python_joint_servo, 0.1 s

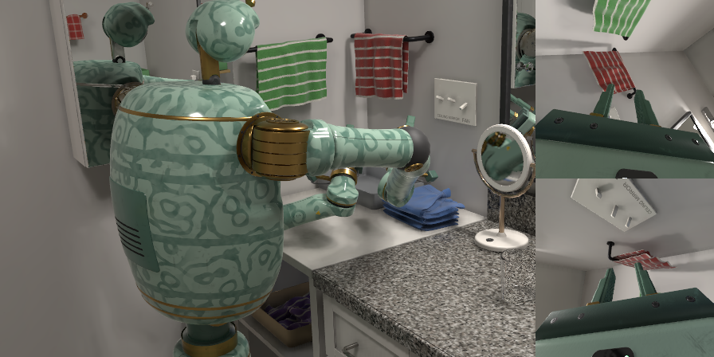R joints 90 7 -124 66 -34 -90 113, 663 19 1118, 68 43 59, 32 56 -77, 35. L joints 25 -9 -37 87 -96 -85 8, 528 104 1106, 61 51 61, -34 -53 78, 36. Torso joints 335. Base. Camera -619 -1220 1508, 53 80 -28, 82 -57 -7
right.servo_j([1.562, 0.127, -2.171, 1.148, -0.591, -1.573, 1.967])
right.gripper.move(0.035)
left.servo_j([0.428, -0.152, -0.652, 1.513, -1.678, -1.490, 0.133])
left.gripper.move(0.036)
torso.move(0.335)
base.move(0.000, 0.000, 0.000)

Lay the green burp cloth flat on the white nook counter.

right.servo_j([1.523, 0.071, -2.166, 0.977, -0.675, -1.585, 2.105])
left.servo_j([0.468, -0.176, -0.631, 1.419, -1.735, -1.597, 0.219])
